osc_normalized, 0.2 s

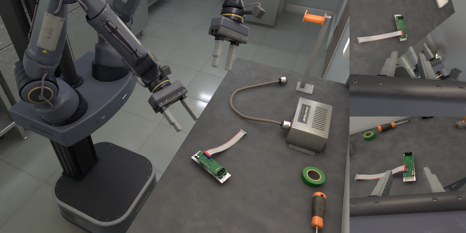R 517 -85 978, 81 -32 -49, -36 -93 0, 60. L 568 42 1120, 9 -62 -78, -57 -67 47, 40. Camera 761 -645 1576, -33 65 -69, 89 45 0

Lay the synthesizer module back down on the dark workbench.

done
